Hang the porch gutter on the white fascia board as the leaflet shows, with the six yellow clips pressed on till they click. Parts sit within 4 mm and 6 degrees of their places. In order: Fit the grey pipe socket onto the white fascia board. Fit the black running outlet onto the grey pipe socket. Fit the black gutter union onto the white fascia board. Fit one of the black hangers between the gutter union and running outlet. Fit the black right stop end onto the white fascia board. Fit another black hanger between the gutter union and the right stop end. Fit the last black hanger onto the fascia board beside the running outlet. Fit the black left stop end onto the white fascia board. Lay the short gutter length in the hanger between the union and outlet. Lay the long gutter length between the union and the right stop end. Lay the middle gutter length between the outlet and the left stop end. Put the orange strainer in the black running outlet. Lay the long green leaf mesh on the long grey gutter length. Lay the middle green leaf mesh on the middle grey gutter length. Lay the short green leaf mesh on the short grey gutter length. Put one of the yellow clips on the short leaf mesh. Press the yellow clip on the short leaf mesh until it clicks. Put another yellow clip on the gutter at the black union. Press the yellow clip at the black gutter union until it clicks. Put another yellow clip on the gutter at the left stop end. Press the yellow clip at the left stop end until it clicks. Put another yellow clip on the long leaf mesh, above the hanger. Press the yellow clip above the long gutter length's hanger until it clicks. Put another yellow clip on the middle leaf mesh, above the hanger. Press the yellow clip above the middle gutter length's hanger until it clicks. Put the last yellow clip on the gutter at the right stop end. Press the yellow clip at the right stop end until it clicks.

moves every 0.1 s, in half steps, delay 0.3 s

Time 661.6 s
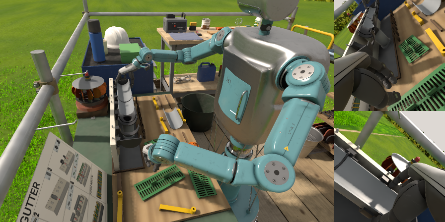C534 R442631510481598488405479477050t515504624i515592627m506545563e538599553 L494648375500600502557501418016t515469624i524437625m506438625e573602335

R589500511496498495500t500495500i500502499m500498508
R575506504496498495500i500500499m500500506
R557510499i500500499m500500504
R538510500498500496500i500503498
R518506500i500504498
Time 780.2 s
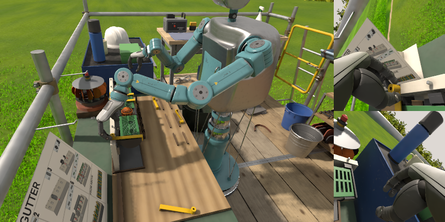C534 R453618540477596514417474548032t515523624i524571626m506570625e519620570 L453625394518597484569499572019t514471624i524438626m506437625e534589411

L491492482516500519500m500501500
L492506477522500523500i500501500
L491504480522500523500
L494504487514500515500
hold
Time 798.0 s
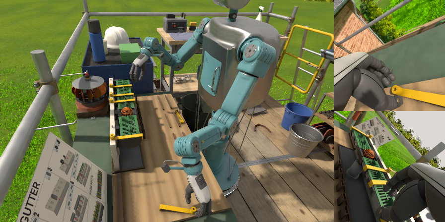C534 R463618504486597478448474419033t515523624i524571626m506571625e520619577 L531662345488599501435492575033t515477625i524429626m506429625e567624419

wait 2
Lt500494500i500506500m500505500
L499502498
Lt500494500i500506500m500505500
Lt500495500i500506500m500506500
Lt500495500i500506500m500505500
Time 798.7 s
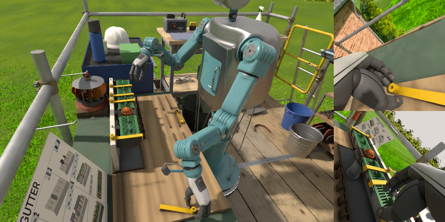C534 R463618504486597478448474419033t515523624i524571626m506571625e520619577 L531665345488599500435492575031t515476625i524430626m506430626e568625419

Lt500495500i500506500m500506500
Lt500495500i500506500m500506500
Lt500500499i500502500m500503500
Lt501493498i499503498m500502498
Lt501487496i499505498m500504497
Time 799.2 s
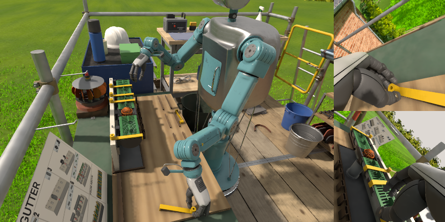C534 R463618504486597478448474419033t515523624i524571626m506571625e520619577 L531665344488599500435492575013t515468625i524440626m506439626e568625419

Lt502482494i499507497m499506496
Lm499507497
Lt501485495i498508497m499508497
Lt501488496i498506498m500507497
Lt500491498i499505499m500506498
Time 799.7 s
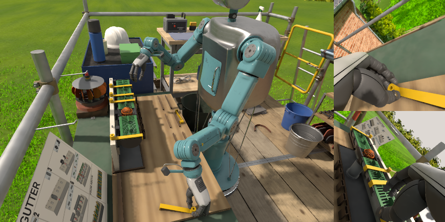C534 R463618504486597478448474419033t515523624i524571626m506571625e520619577 L531665344488599500435492575010t515466624i524442626m507440625e568625419

L498488501500504500500t500491497
L499470503500510500500t500490497
L494454505499520498500
L485448511499530498500
L477448517499536498500
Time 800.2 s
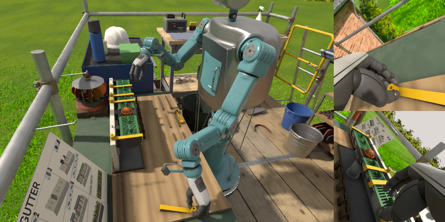C534 R463618504486597478448474419033t515523624i524571626m506571625e520619577 L531664345488599501435492576009t515466624i524443626m506440625e568625419

L473452522501540497500e513502494
L469456524501540497500e510500493
L466458525500540500500e505500496
L463460529500538500500e500500496
L461462530499538498500
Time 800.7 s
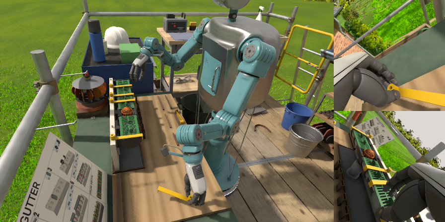C534 R463618504486597478448474419033t515523624i524571626m506571625e520619577 L527651348490600503458493591009t515466624i524443626m506440625e570626419

L461464530499540498500
L459466530500540500500
L459468530500538500500
L460468532500538500500
L460470532499540498500
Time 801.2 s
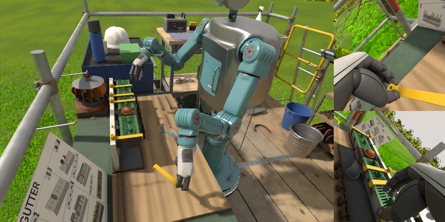C534 R463618504486597478448474419033t515523624i524571626m506571625e520619577 L517641356494600505493495600009t515466624i524443626m506440625e571625417

L458470533499540498500
L456472534500540500500
L456474534500538500500
L456474534498538501500
L456474534498540501500
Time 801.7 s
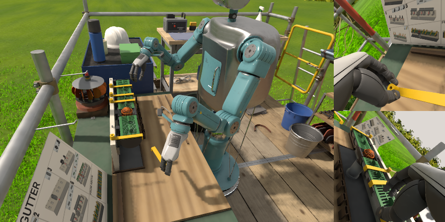C534 R463618504486597478448474419033t515523624i524571626m506571625e520619577 L506633365497600506529495596009t515466624i524443626m506440625e568623415

L456474534500540500500
L456476534500538500500
L456478534500538500500
L457478536498540501500
L455478537498540501500
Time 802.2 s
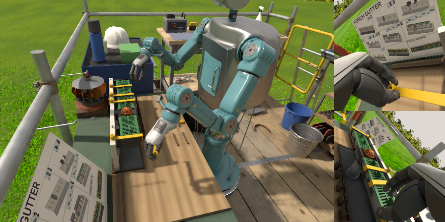C534 R463618504486597478448474419033t515523624i524571626m506571625e520619577 L495626374499600506561496579009t515466624i524443626m506440625e563620413

L455478535498538501500
L455480535500538500500
L455480537501540502500
L455482537499540503500
L454484538498538501500
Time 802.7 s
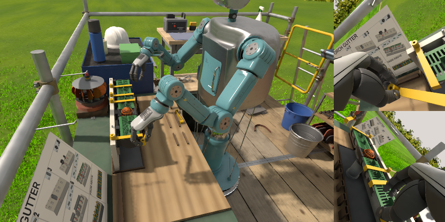C534 R463618504486597478448474419033t515523624i524571626m506571625e520619577 L483620383501600504585497552009t515466624i524443626m506440625e556615412

L454484538498538501500
L454486538499540503500
L455488537501540502500
L454490538501538502500
L452492538499538503500
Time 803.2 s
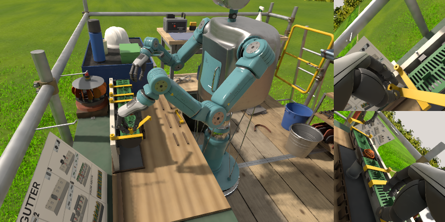C534 R463618504486597478448474419033t515523624i524571626m506571625e520619577 L471615393502600502598498519009t515466624i524443626m506440625e549609411

L452496538499538503500
L454500538498540501500
L454506538499540503500e471458500
L460516532499536503500i498506498m500507497e479462497
L471528523501532502500t500488496
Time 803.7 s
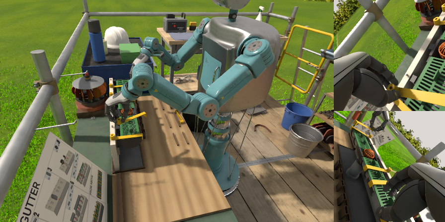C534 R463618504486597478448474419033t515523624i524571626m506571625e520619577 L458613403501600501598499483009t515466624i524443626m506440625e540600412

L482534513501526502500t500486495i498507497m500508496
L490532507501516502500t500488496i499506497
L496524502500508500500t500490497i499505498m500507497
L500512500i499504499m500506498
hold
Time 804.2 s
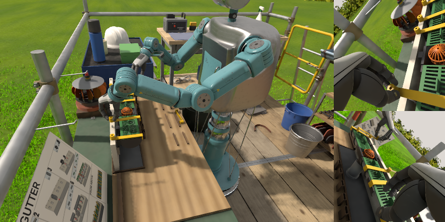C534 R463618504486597478448474419033t515523624i524571626m506571625e520619577 L449618411500600500588500453009t515465624i523443625m506440625e534591413

hold
hold
L501502502501496502500
L502506504502490504500
L501510502502488504500
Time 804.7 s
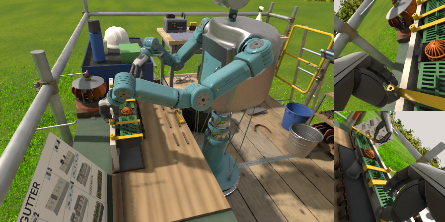C534 R463618504486597478448474419033t515523624i524571626m506571625e520619577 L449621411500600500586500449009t514466624i523443625m506440625e534591413

L500512500
L500512500
L500510500
L500512500
L500512500
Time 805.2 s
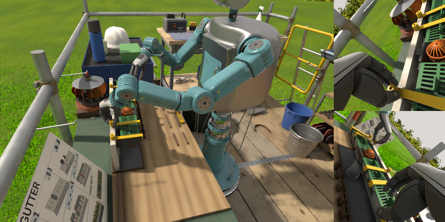C534 R463618504486597478448474419033t515523624i524571626m506571625e520619577 L449623411498600501589502455009t514466624i523443625m506440625e536595414

L500512500
L500508500
Lt502489497i499505498m500507497
R500500500 Lt502487496
Lt502486495i499506497m499508496
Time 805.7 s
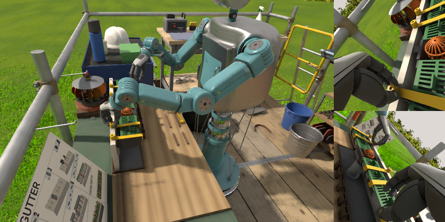C534 R463618504486597478448474419033t515523624i524571626m506571625e520619577 L449626411498600501589502455009t514466624i523443625m507440625e536596414

L500500500t502485495
Lm499508496
hold
hold
hold
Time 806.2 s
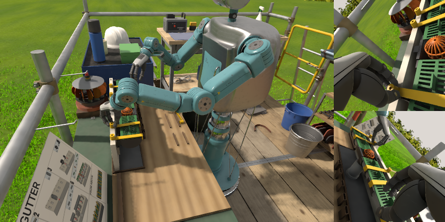C534 R463618504486597478448474419033t515523624i524571626m506571625e520619577 L449626411498600501589502455008t515465624i524444625m506441625e536596414

hold
Lt500486496i499505499
L500500500500508500500t500490497i499504499m500506498
L500500500500512500500
L500500500500510500500
hold
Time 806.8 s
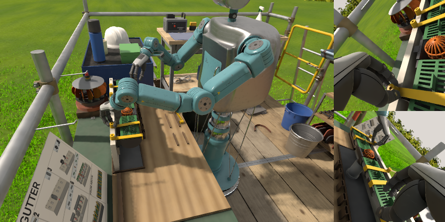C534 R463618504486597478448474419033t515523624i524571626m506571625e520619577 L449626411498600501589502454008t516465624i524443625m506441625e536596414

hold
Lt500492498i499503499m500505498
Lt500497499i500501499m500502499
L500498500t500501500i500499500m500499500
Lt500501500i500499500
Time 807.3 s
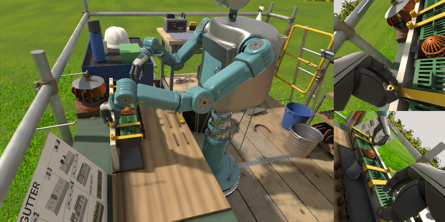C534 R463618504486597478448474419033t515523624i524571626m506571625e520619577 L449626411498600501586502449009t515466624i524443625m506440625e536594414

Lt500501500i500498500m500498500
L499498498t500502500i500498500m500497500
L499494498t500505500i500493500m500494500
L500488500t500506500i500493500
L501474502t500503500
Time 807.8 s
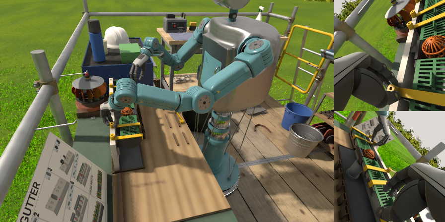C534 R463618504486597478448474419033t515523624i524571626m506571625e520619577 L449626411498600501586502449013t515468624i524441625m506438625e535594414

L498462501500498500500
L490474502499488498500
L484494503499478498500
L478506506499472498500
L478506506499474498500
